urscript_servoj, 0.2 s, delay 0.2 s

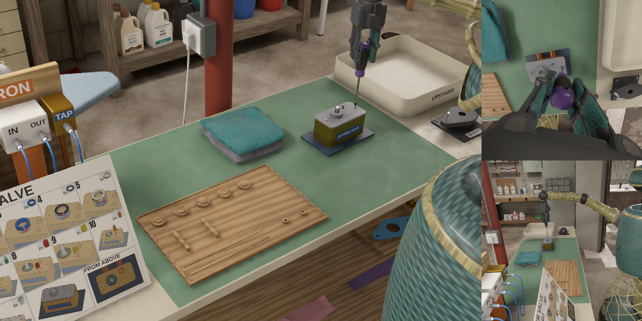R joints 120 62 74 94 106 101 61, 726 -440 258, -3 1 -100, -47 -88 0, 31. Torso joints 522. Base. Camera -243 816 1043, 61 -52 -60, -63 -77 3
servoj([2.0923, 1.0761, 1.2949, 1.6484, 1.8525, 1.7587, 1.0582])
rq_move(185)
set_torso([0.522])
set_base([0.000, 0.000, 0.0000])

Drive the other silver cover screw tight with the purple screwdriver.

servoj([2.1168, 1.0860, 1.2534, 1.6564, 1.8672, 1.7191, 1.8857])
rq_move(205)
set_torso([0.521])
